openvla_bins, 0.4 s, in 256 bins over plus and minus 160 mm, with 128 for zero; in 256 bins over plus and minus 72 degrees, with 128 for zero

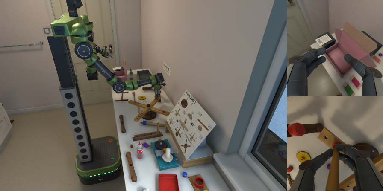R 120 -2 1684, 2 81 58, 23 56 -80, 2, tips 0 -11 145, 12 10 147, -12 8 147. L -393 -450 2081, 38 20 90, 88 23 -42, 42, tips 0 30 145, 12 -29 147, -12 -29 147. Base. Camera 996, -2 -86 -51

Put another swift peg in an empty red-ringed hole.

129 134 133 124 127 130 0 128 128 127 128 128 128 128 128 128 128 128 128 128 128 128 85 128 128 128 128 128 128 128 128 128 128 128 128
